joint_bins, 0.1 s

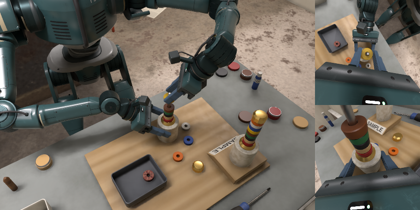R joints 59 15 -85 97 -141 36 -155, 448 167 70, 34 78 -53, 92 -40 1, 71. L joints 93 48 -85 87 -54 92 -81, 451 172 217, -31 -47 -83, -84 55 0, 33. Torso joints 363. Base. Camera 932 -81 784, -60 27 -75, 40 92 0

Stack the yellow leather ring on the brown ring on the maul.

128 128 128 128 128 128 128 143 125 128 127 129 126 126 126 1 128 128 128 128
